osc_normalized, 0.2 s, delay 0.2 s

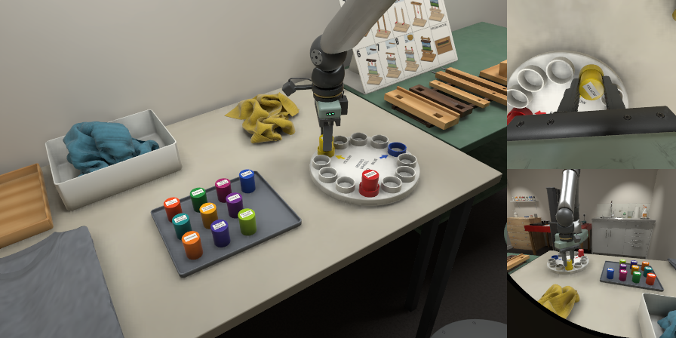R 202 -503 818, 0 0 -100, -50 -86 0, 33. Base. Camera 715 156 1361, -34 -73 -60, -87 48 -9

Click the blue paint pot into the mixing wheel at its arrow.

[-0.001, 0.001, 0.017, 0.000, 0.000, 0.000, 0.08, 0.000, 0.000, 0.000]
